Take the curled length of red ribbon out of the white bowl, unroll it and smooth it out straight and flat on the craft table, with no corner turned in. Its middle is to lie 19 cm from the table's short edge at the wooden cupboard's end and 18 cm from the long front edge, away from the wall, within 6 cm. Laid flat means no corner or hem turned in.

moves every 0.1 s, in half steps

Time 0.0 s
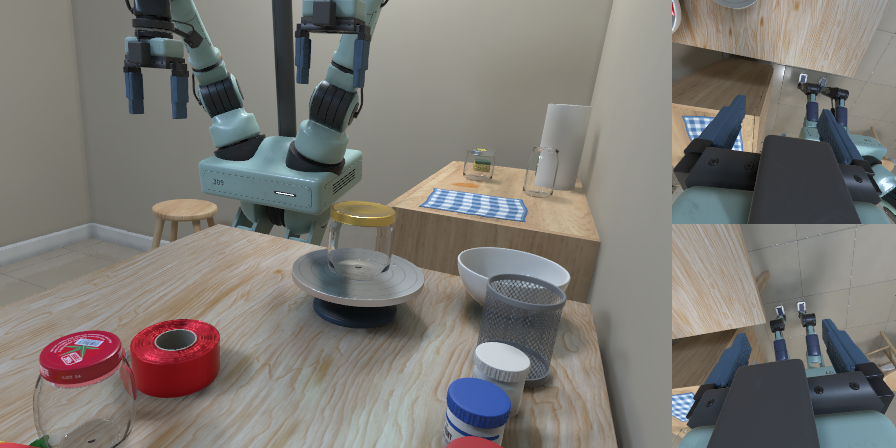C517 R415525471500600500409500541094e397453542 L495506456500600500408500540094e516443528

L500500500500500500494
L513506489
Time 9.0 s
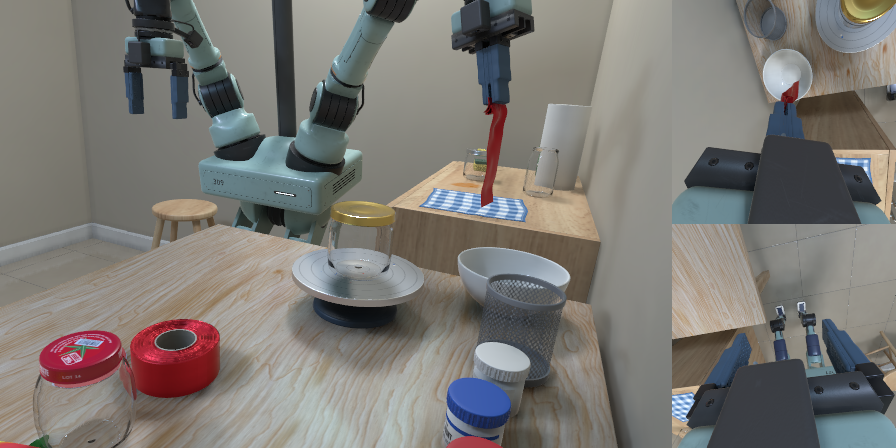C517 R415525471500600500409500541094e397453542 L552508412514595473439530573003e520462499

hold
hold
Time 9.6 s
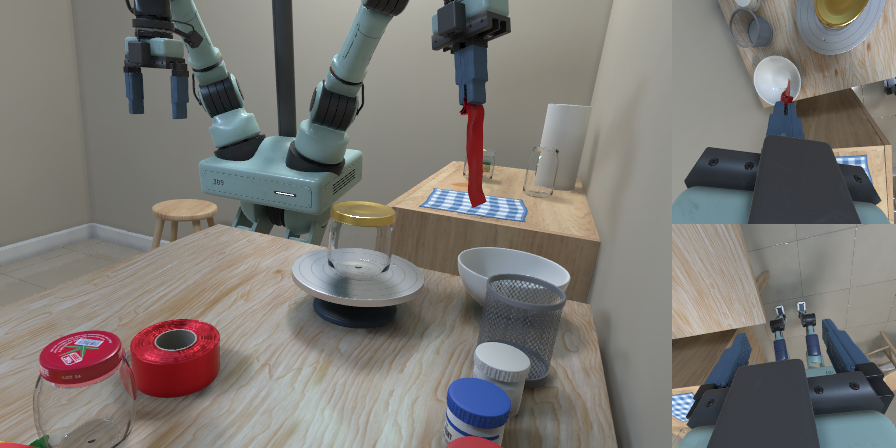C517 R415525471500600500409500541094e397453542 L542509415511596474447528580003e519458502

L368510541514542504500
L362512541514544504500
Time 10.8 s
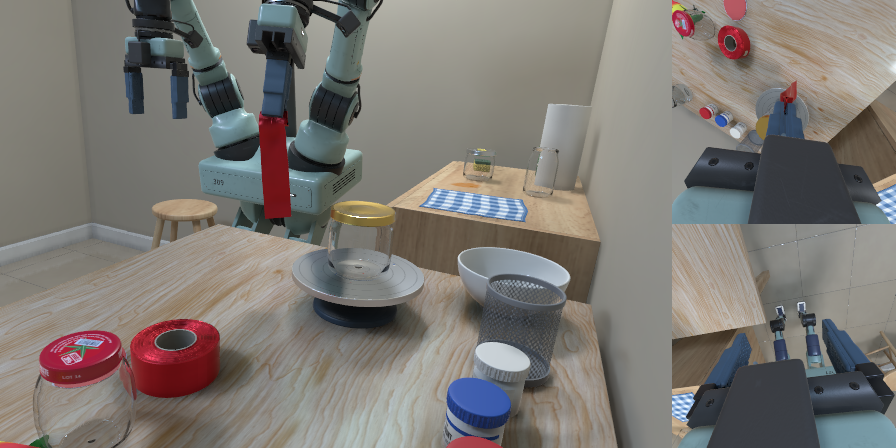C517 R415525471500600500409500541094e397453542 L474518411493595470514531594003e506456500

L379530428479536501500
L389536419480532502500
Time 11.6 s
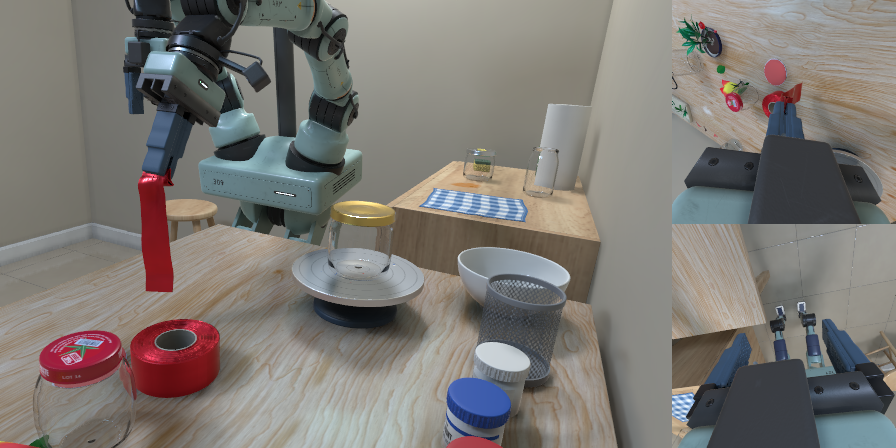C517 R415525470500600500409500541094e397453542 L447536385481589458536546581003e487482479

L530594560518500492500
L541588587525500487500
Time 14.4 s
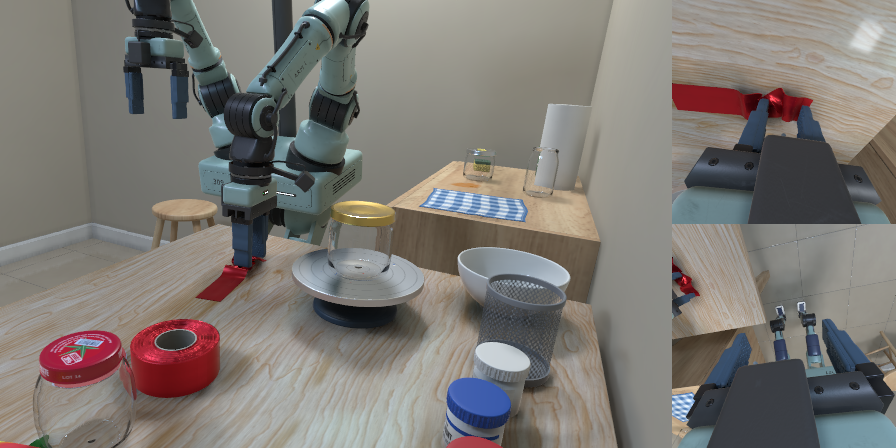C517 R415525471500600500409500541094e397453542 L466578430500600500529500596040e497475483

L497510499
L498512501
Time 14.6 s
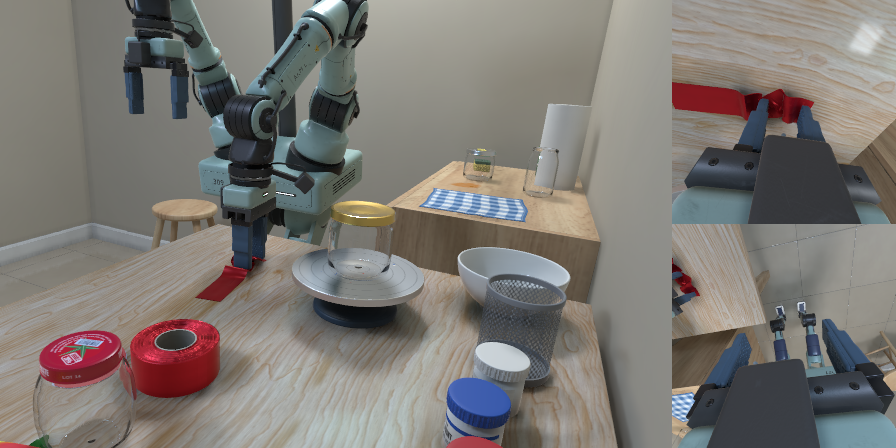C517 R415525471500600500409500541094e397453542 L466579430500600500528500596040e497475482

L500512500
L500500500
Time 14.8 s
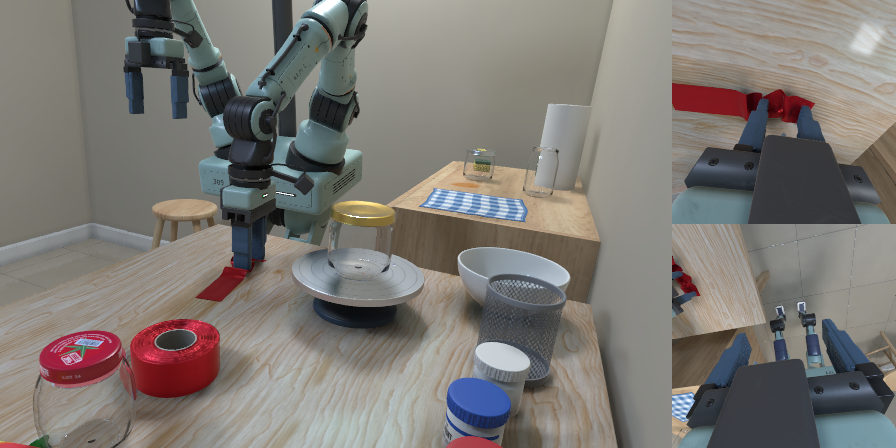C517 R415525471500600500409500541094e397453542 L466579430500600499528501596039e496476482

hold
hold
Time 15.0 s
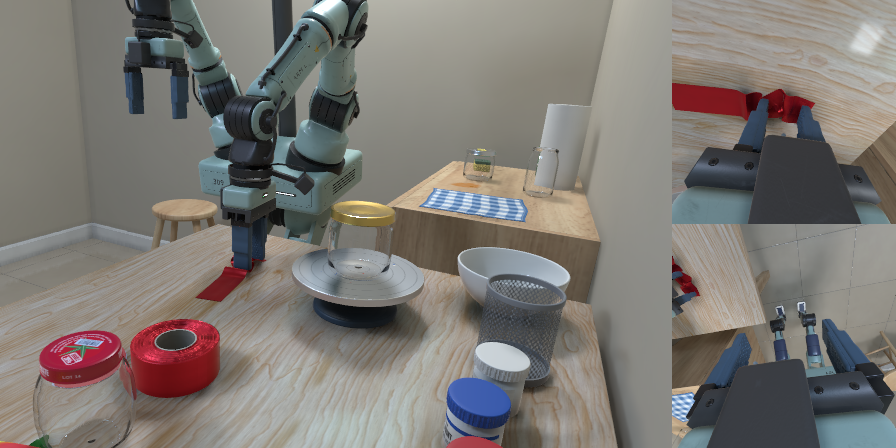C517 R415525471500600500409500541094e397453542 L466579430500600500528500596040e497475482

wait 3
L501500502
L503502508
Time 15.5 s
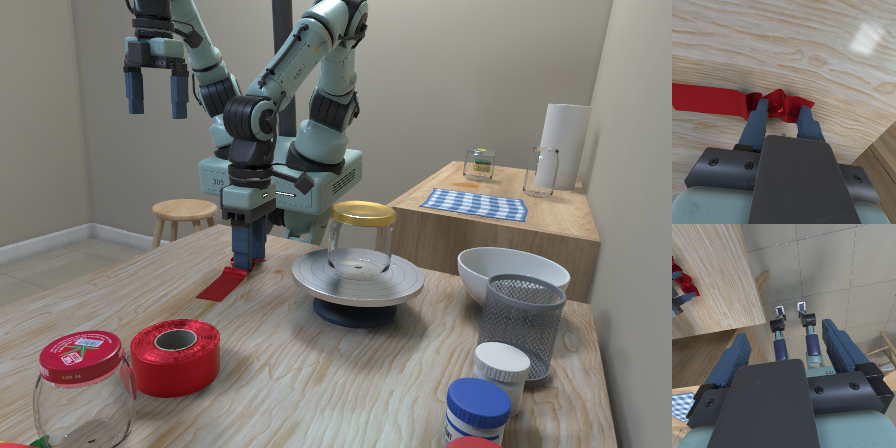C517 R415525471500600500409500541094e397453542 L466579430500600500528500596040e497475482

L505502515500500500515
L506502519
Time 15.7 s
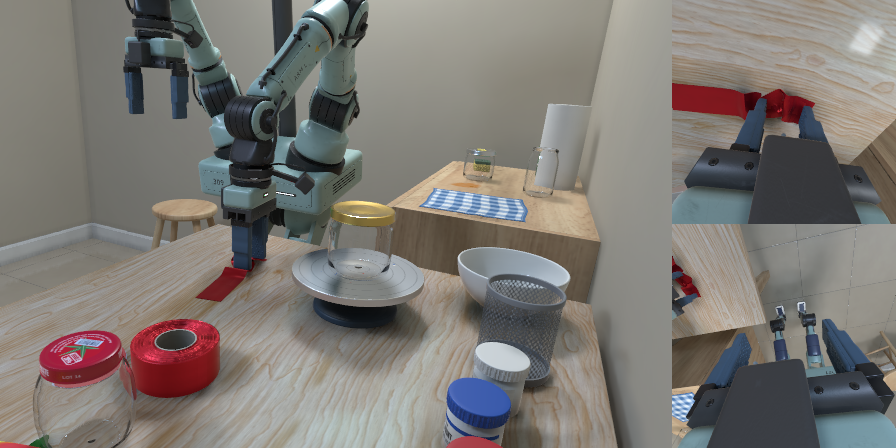C517 R415525471500600500409500541094e397453542 L466579431500600500528500596055e497475483

L507502521502500499515
L507502521
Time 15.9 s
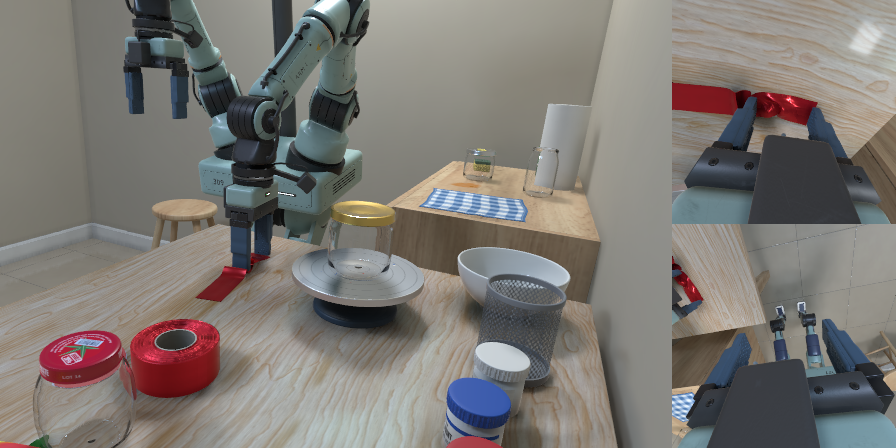C517 R415525471500600500409500541094e397453542 L467579433500600500528500596070e497474483

L505502522502500499515
L506502519
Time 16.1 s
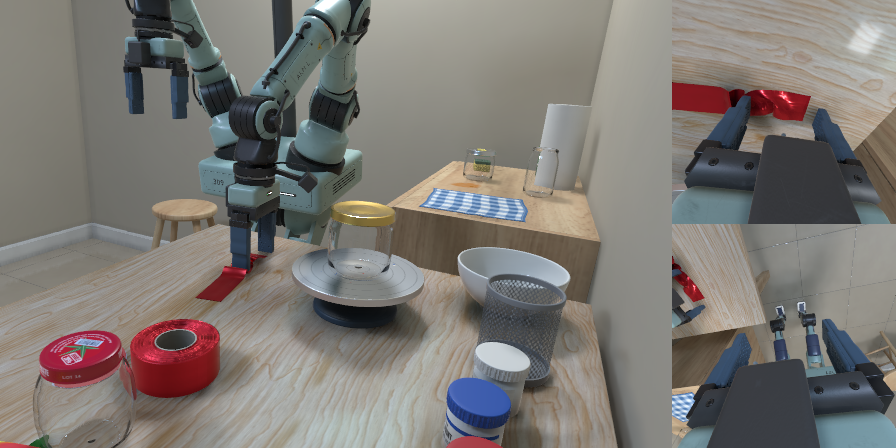C517 R415525471500600500409500541094e397453542 L468579434500600500528500596085e498473484

L506502517
L506502517
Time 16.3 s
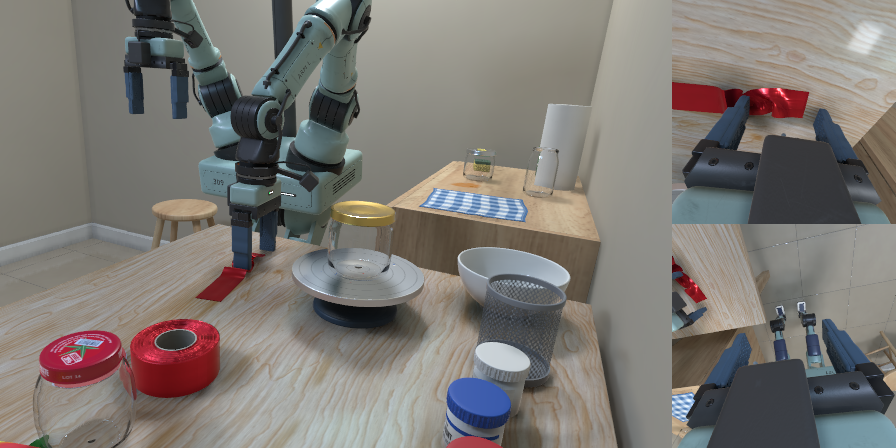C517 R415525471500600500409500541094e397453542 L468579436500600500528500596085e498472485

L506500519
L505498515
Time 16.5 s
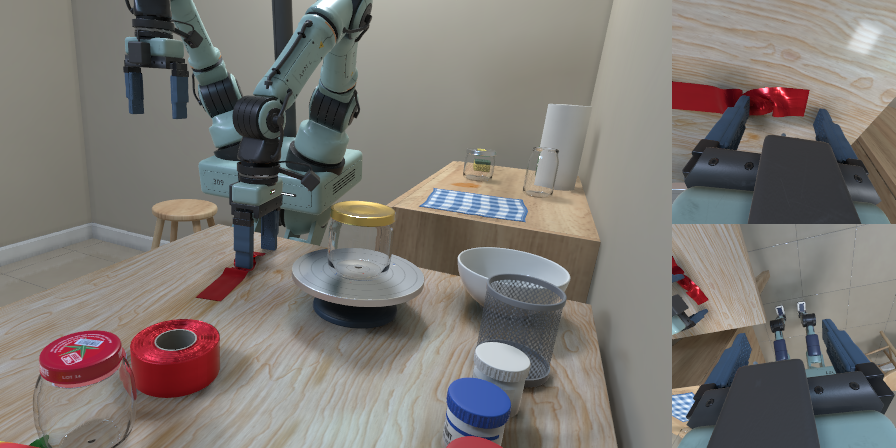C517 R415525471500600500409500541094e397453542 L468579437500600500528500596085e498471485

L503496509
hold
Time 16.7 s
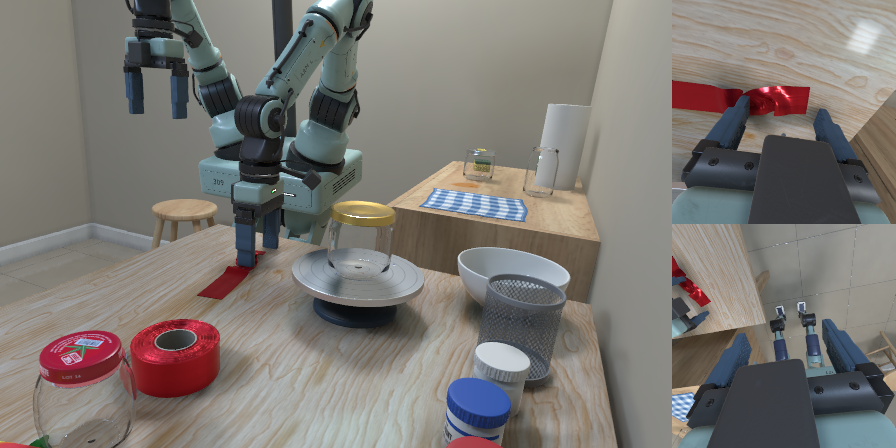C517 R415525471500600500409500541094e397453542 L469579438500600500528500596085e499470486

hold
hold
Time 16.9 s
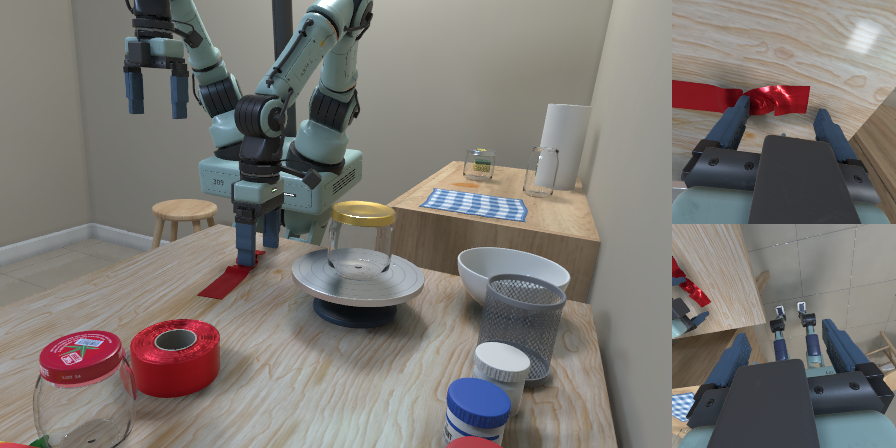C517 R415525471500600500409500541094e397453542 L469578438500600500528500596085e499470486

L493490492498490501489
L486482484498482501466
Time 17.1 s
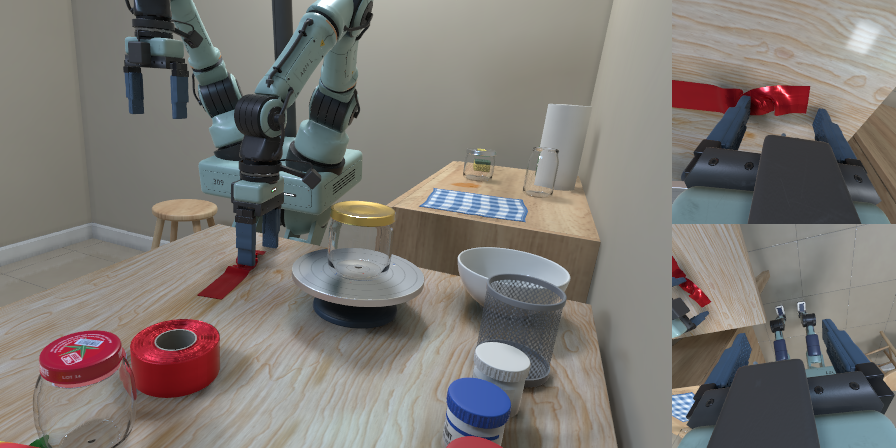C517 R415525471500600500409500541094e397453542 L469578438500600500527500596074e499470486

L479488475498482501500
L479502475
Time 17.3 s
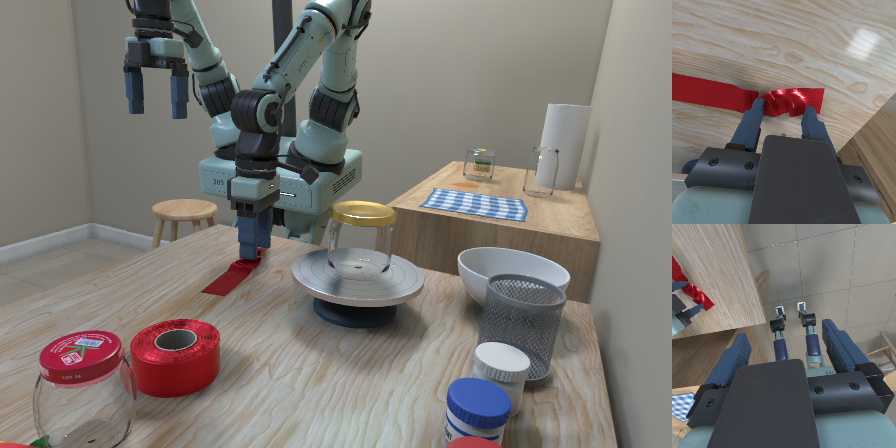C517 R415525471500600500409500541094e397453542 L467576436500600499521501598051e498470486

L484510482
hold
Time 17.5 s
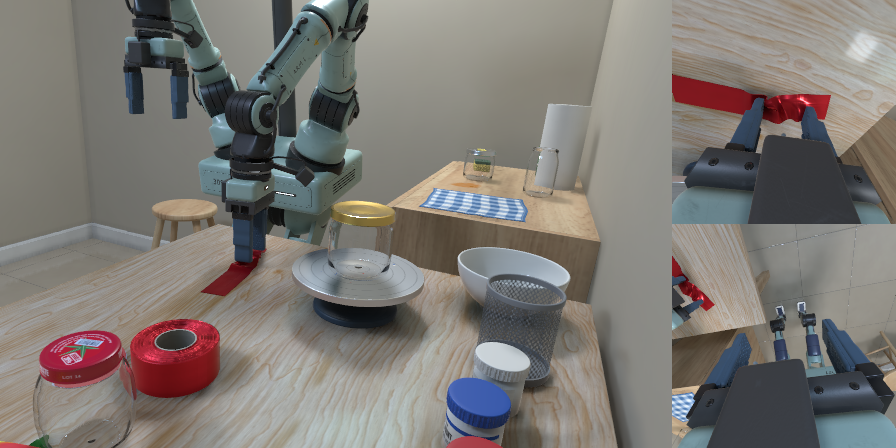C517 R415525471500600500409500541094e397453542 L465577434500600500519500598051e496472485

hold
hold
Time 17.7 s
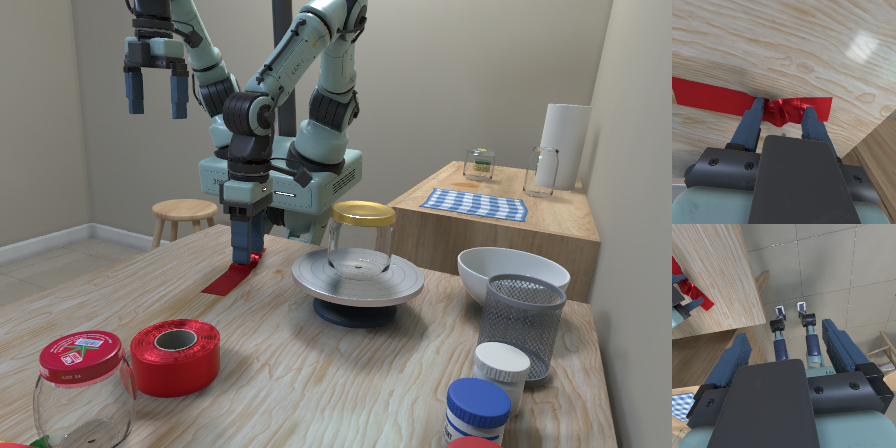C517 R415525471500600500409500541094e397453542 L465578434500600500519501598051e496472484

L500500500
hold
L500502500
L500506500
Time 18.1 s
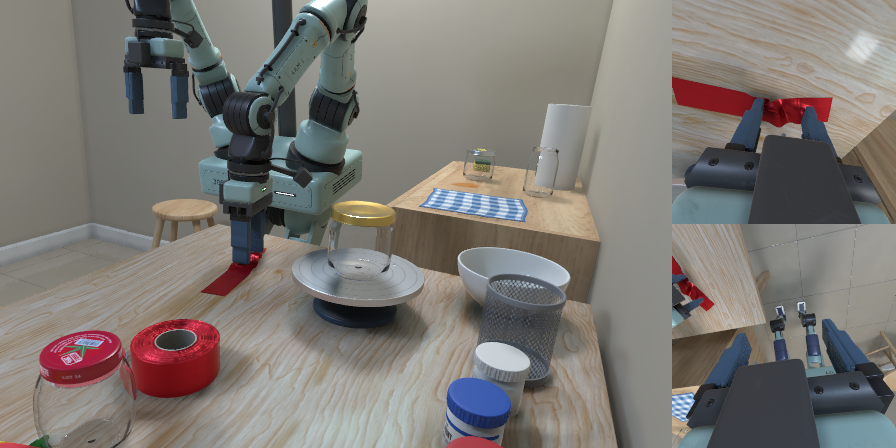C517 R415525471500600500409500541094e397453542 L465578434500600499519501598051e496472484

L500510500
L502512499
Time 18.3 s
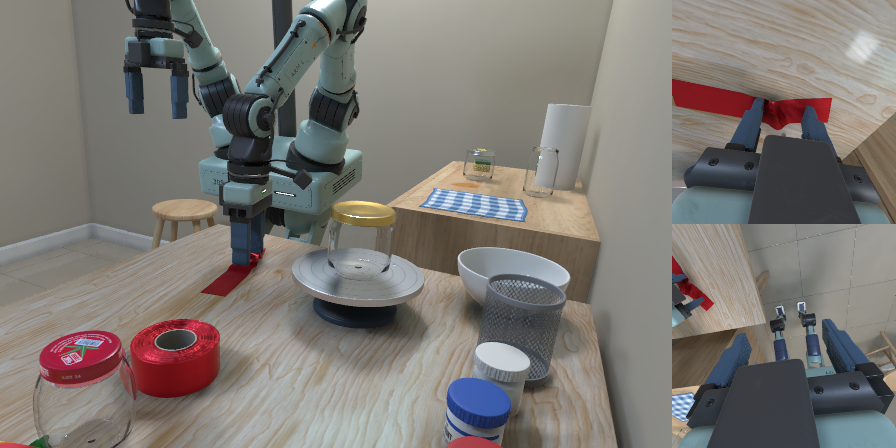C517 R415525471500600500409500541094e397453542 L465579434500600499519501598051e496473484

L502512499
L500512500
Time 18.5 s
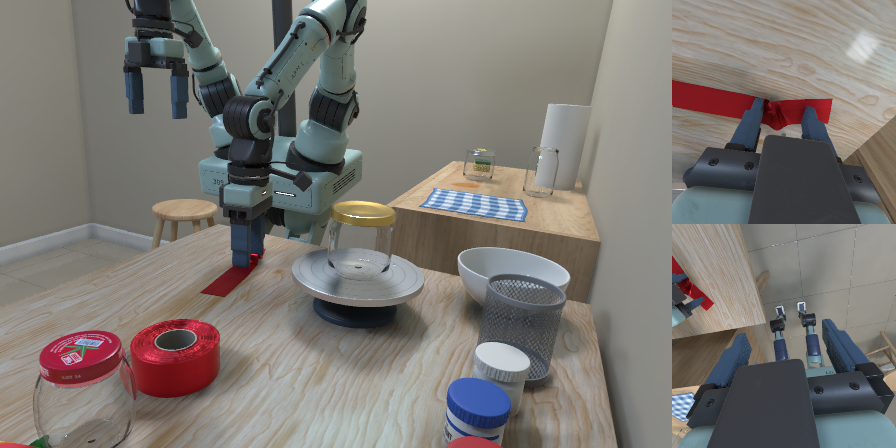C517 R415525471500600500409500541094e397453542 L465579434500600499519501598051e496473484

L500500500
hold
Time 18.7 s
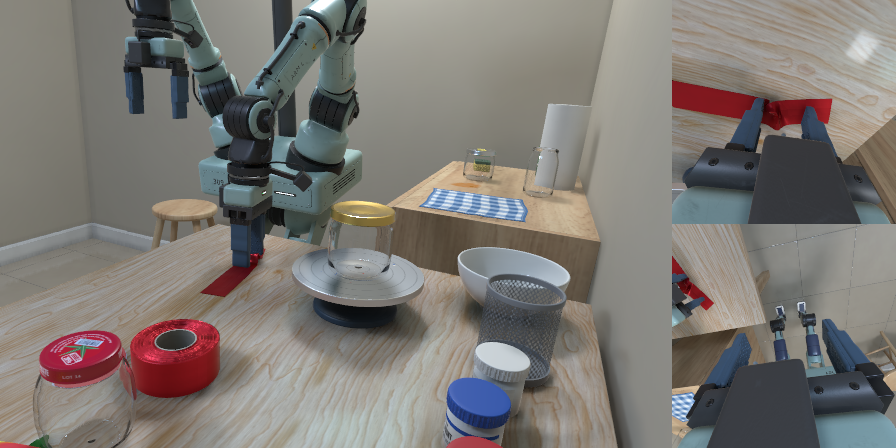C517 R415525471500600500409500541094e397453542 L465579434500600500519500598051e496473484

hold
hold
hold
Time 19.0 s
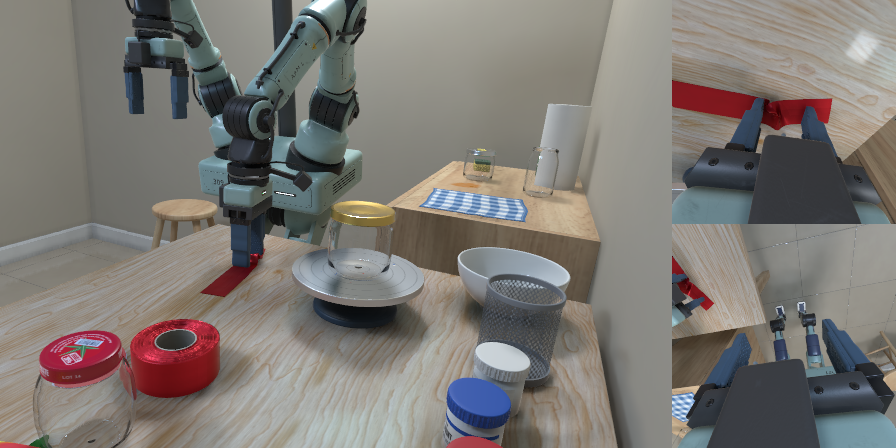C517 R415525471500600500409500541094e397453542 L465579434500600500519500598051e496473484

hold
L501502504
L503502509500500500509
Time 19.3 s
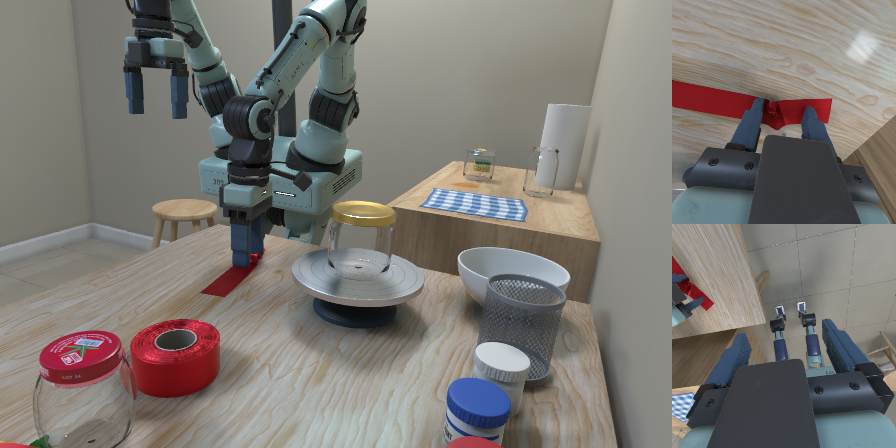C517 R415525471500600500409500541094e397453542 L465579434500600499519501598051e496473484

L502502514
L502502514500500500518
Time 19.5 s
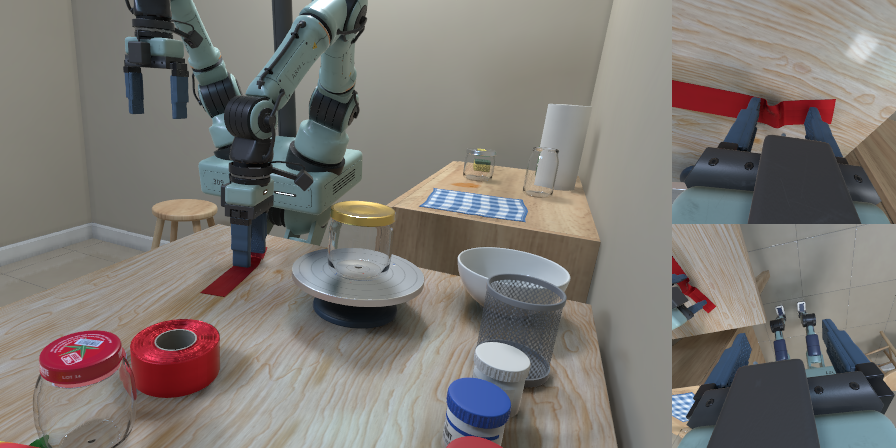C517 R415525471500600500409500541094e397453542 L465579435500600500519500598068e496472484

L502502514
L502502512500500500510
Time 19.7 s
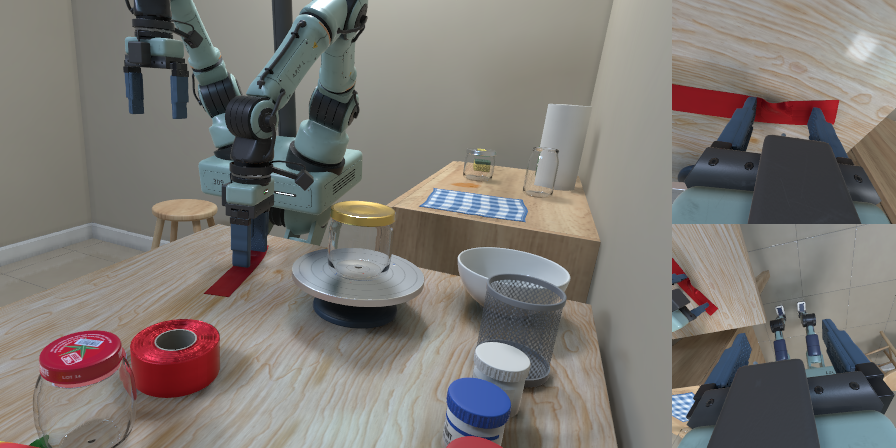C517 R415525471500600500409500541094e397453542 L465579436500600500519501598078e496472485

hold
L501502504
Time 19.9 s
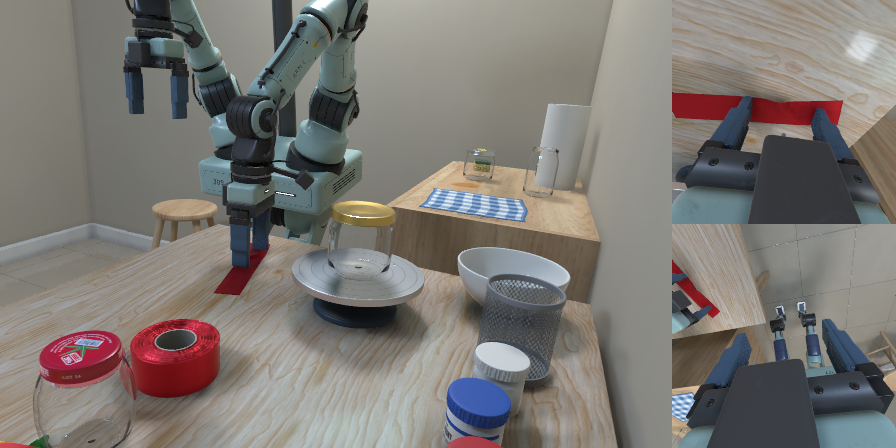C517 R415525471500600500409500541094e397453542 L465579437500600500519500598078e496471485

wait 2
L501498502
L501496502
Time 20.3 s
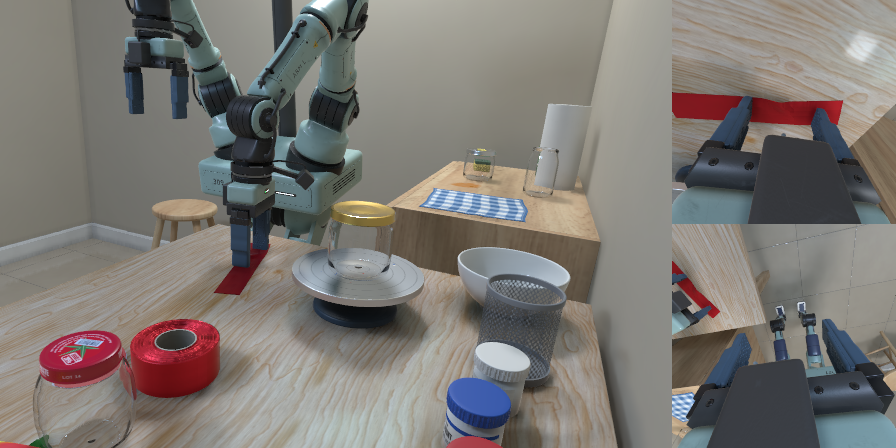C517 R415525471500600500409500541094e397453542 L466579437500600500519500598078e497471485

hold
L500496500
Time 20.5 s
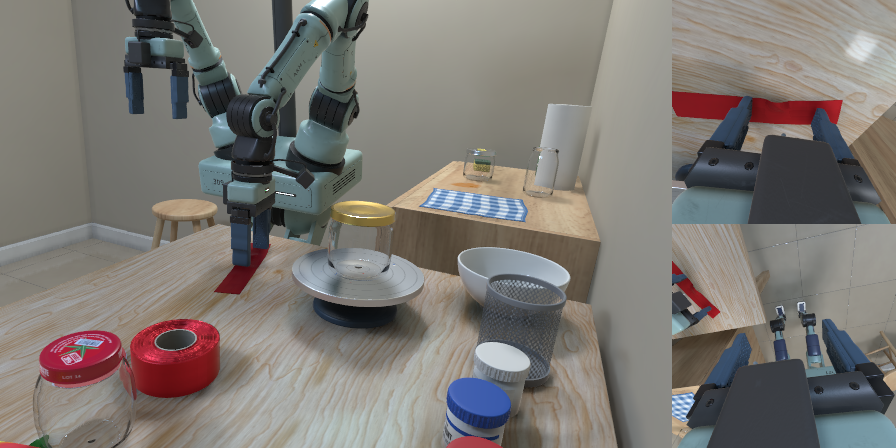C517 R415525471500600500409500541094e397453542 L466579437500600500519500598078e497471485

hold
hold
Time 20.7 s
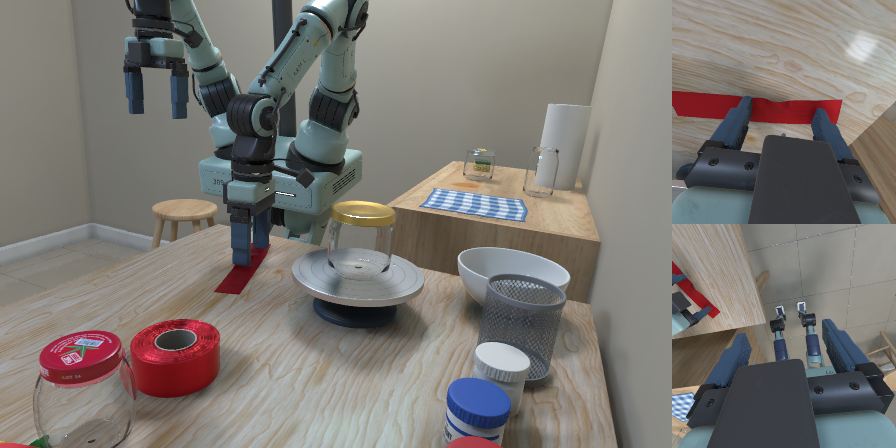C517 R415525471500600500409500541094e397453542 L466578437500600500519500598078e497471485

hold
L499500511500492500500
L499500523502484499492
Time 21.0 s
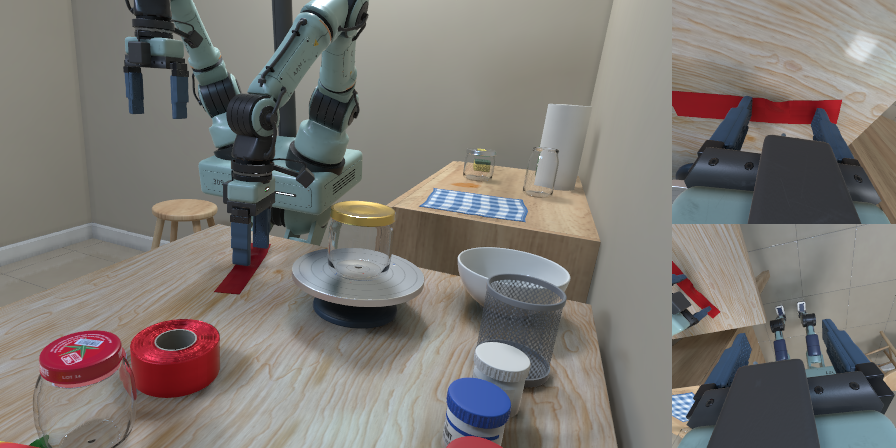C517 R415525471500600500409500541094e397453542 L466578438500600500519500598078e497471486

L501500540502476499500
L502500552502476499480
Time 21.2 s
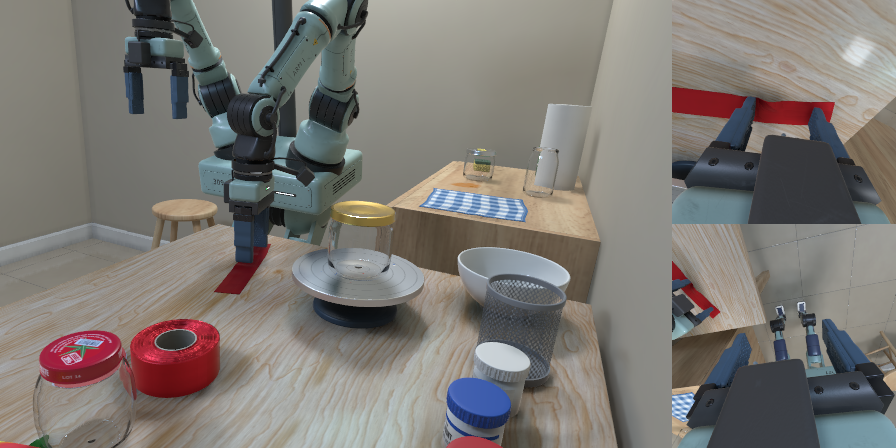C517 R415525471500600500409500541094e397453542 L466578441500600500512500599070e496469487

L503500560500484500500
L504500568500492500486
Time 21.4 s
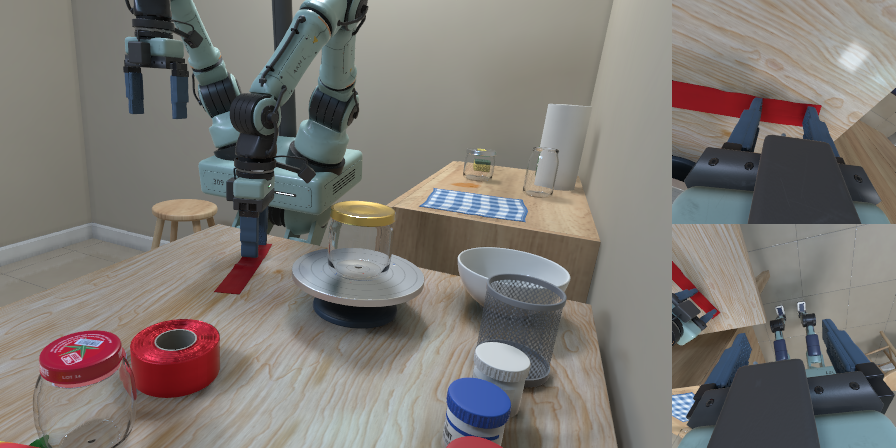C517 R415525471500600500409500541094e397453542 L466578445500600500506500600054e496467489

L504500570
L503500573
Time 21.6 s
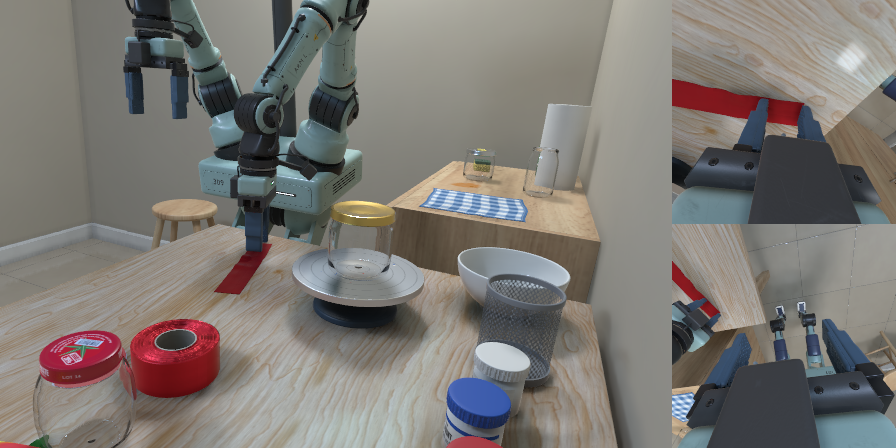C517 R415525471500600500409500541094e397453542 L466578451500600500505500600040e497464491

L504500570
L504496568
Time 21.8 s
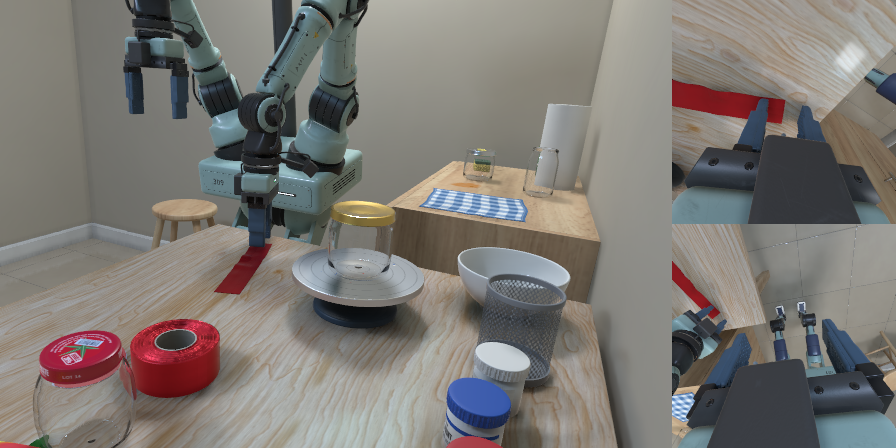C517 R415525471500600500409500541094e397453542 L466578457500600500505500600040e497462493

L504482556
L502458539500500500519
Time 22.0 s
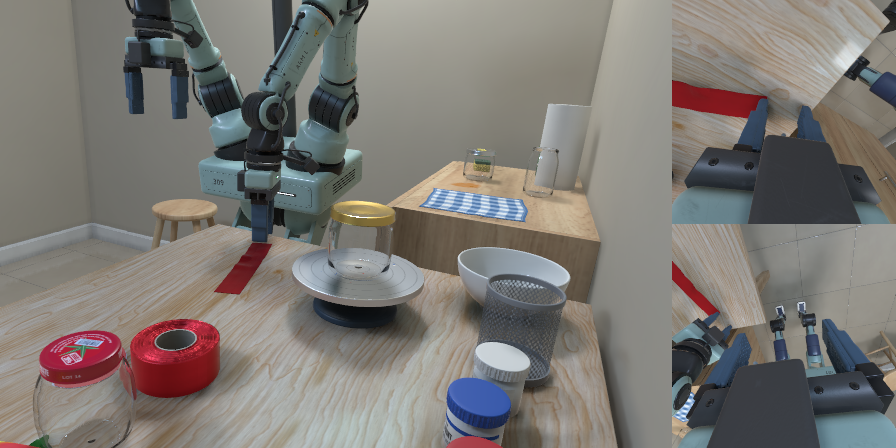C517 R415525471500600500409500541094e397453542 L467578463500600500505500600040e498459496

L502424518
L500394500500500500540
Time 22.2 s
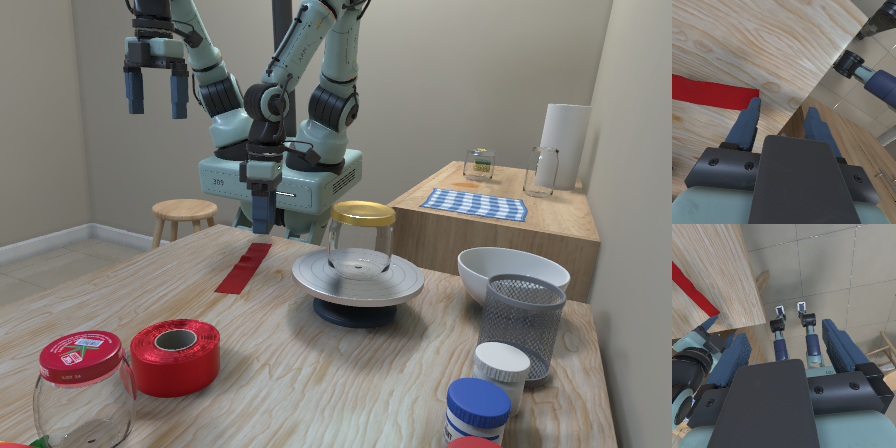C517 R415525471500600500409500541094e397453542 L467573465500600500505500600059e500456500

L499376477500500500534
L498370461
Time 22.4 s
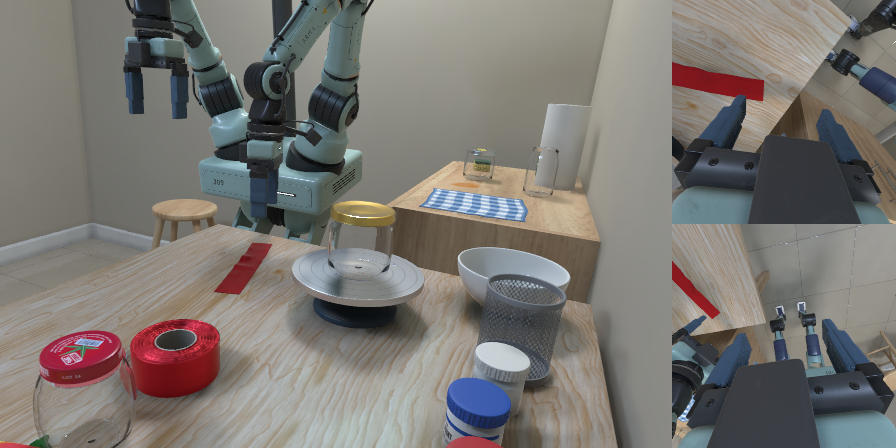C517 R415525471500600500409500541094e397453542 L467562464500600499505501600093e503452505

L497376446
L496388436
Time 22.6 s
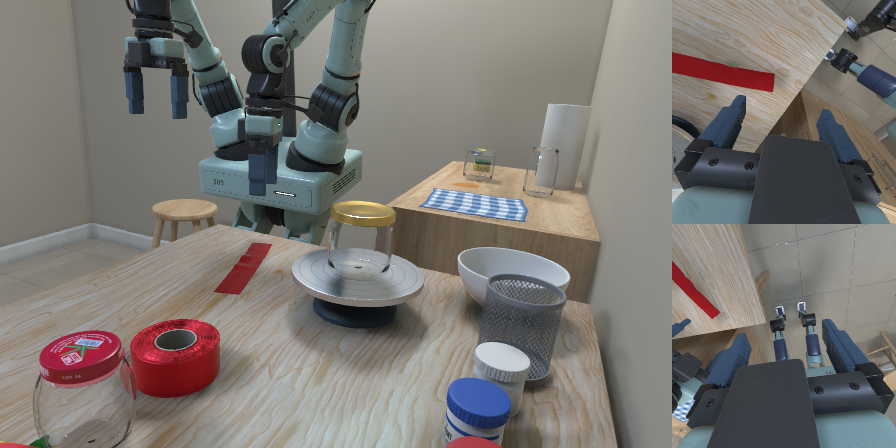C517 R415525471500600500409500541094e397453542 L467552460500600500505500600093e505450508

L496410436
L496436442
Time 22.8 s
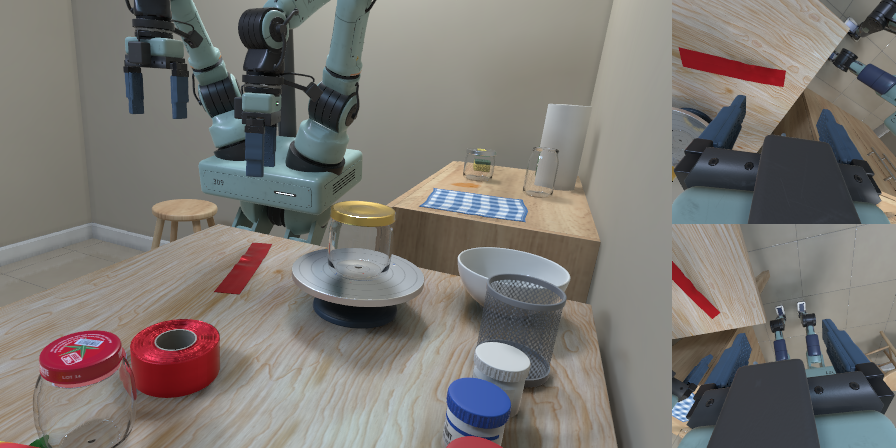C517 R415525471500600500409500541094e397453542 L466543454500600500505500600093e505450509

L498464463
L499484479
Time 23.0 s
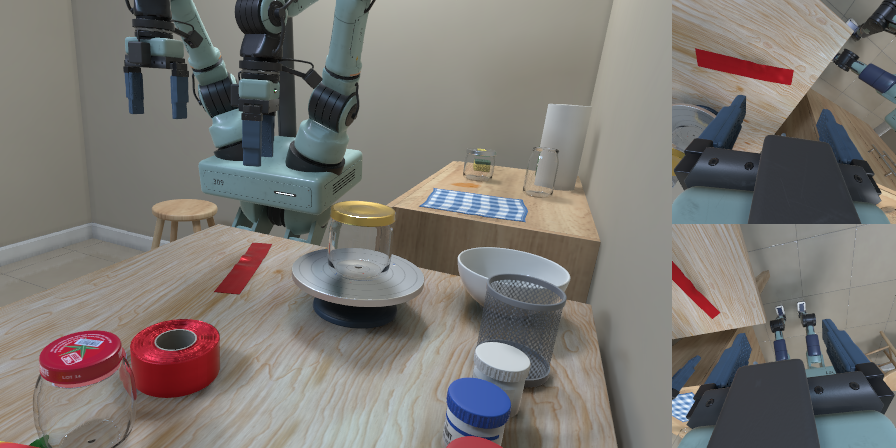C517 R415525471500600500409500541094e397453542 L466539450500600500505500600093e504451507

L500496494
hold
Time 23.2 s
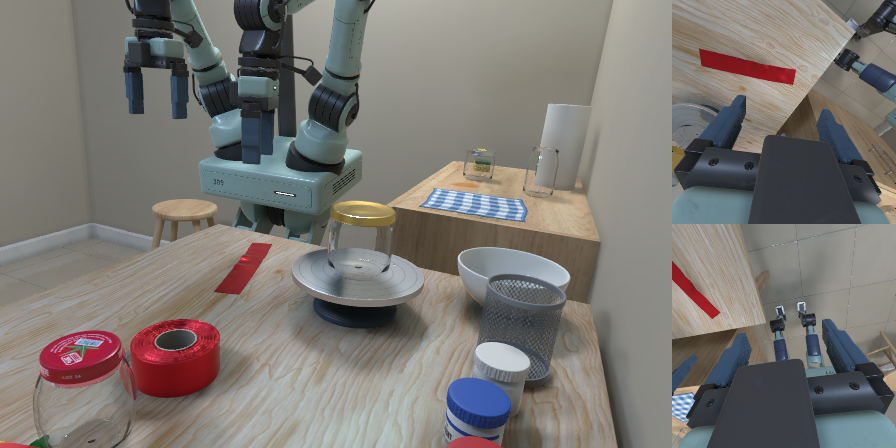C517 R415525471500600500409500541094e397453542 L466538449500600500505500600093e504451507

hold
hold
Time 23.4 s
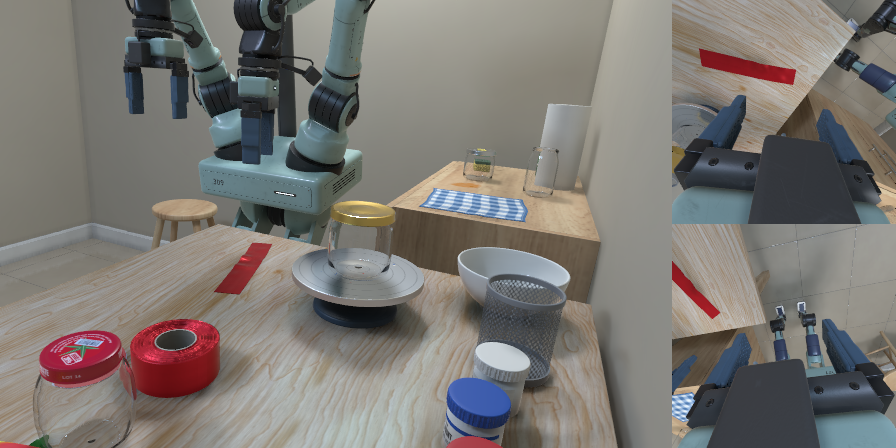C517 R415525471500600500409500541094e397453542 L466538449500600500505500600093e504451507

hold
hold
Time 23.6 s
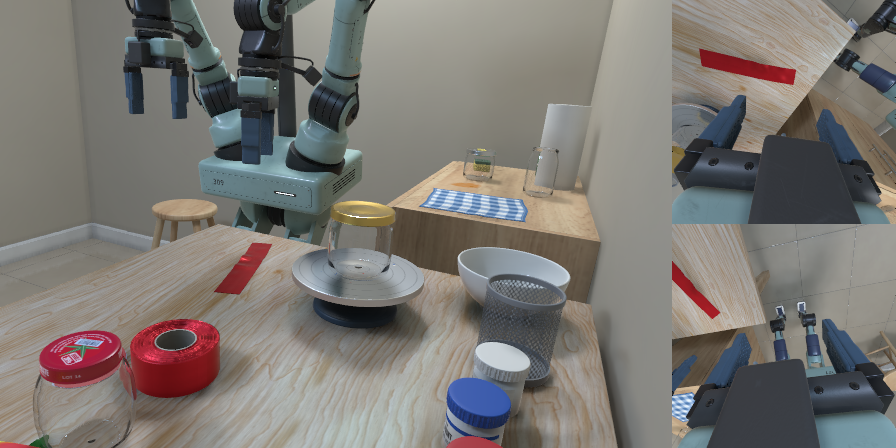C517 R415525471500600500409500541094e397453542 L466538449500600500505500600093e504451507

hold
hold
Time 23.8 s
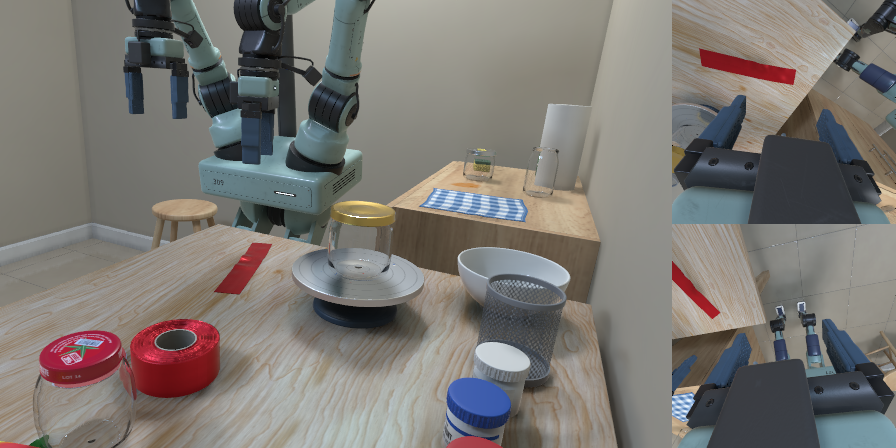C517 R415525471500600500409500541094e397453542 L466538449500600500505500600093e504451507

done
